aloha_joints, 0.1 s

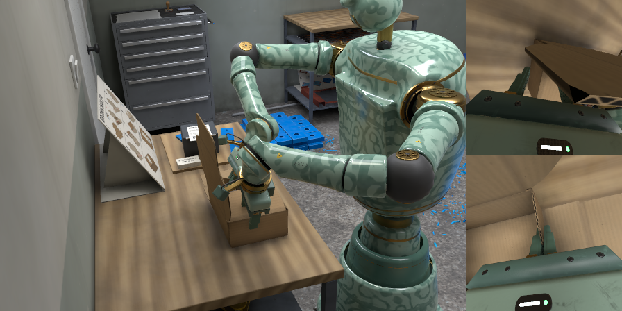R joints 109 15 -121 108 74 -77 130, 527 -46 26, 55 1 -83, 1 -100 -1, 3. L joints 100 49 -93 97 129 -82 68, 522 184 98, 2 -40 -92, 0 -92 40, 55. Torso joints 286. Base. Camera 758 1082 736, -20 -87 -46, -97 25 -6
[1.743, 0.863, -1.631, 1.699, 2.254, -1.429, 1.188, 0.50, 1.902, 0.266, -2.108, 1.891, 1.299, -1.346, 2.264, 0.02, 0.286, 0.000, 0.000, 0.000]

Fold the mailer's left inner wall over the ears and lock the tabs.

[1.773, 0.801, -1.688, 1.742, 2.125, -1.441, 1.316, 0.51, 1.897, 0.264, -2.112, 1.890, 1.286, -1.346, 2.268, 0.00, 0.286, 0.000, 0.000, 0.000]
